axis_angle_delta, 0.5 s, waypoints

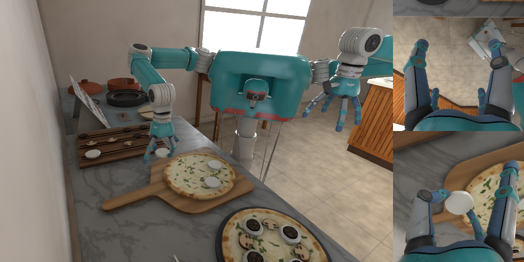R 496 -302 944, 0 0 -100, 30 96 0, 49, tips 0 -31 123, 90 0 114, 0 32 123, -88 0 114. L 435 217 1137, 0 0 -100, 0 -100 0, 126, tips 0 73 123, 73 0 123, 0 -73 123, -73 0 123. Base. Camera 1115 -53 1375, -87 -18 -46, -23 97 6

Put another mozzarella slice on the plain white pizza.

right position: 4.4 9.0 -1.8; rotation: 0.32 -0.92 0.22 0.2; gripper: 3.4; thumb: 0.0 0.4 -0.1; index: 0.0 0.0 0.0; middle: 0.0 -0.5 -0.1; ring: 0.0 0.0 0.0
left position: 0.0 0.0 0.0
base: 0.0 0.0 0.0
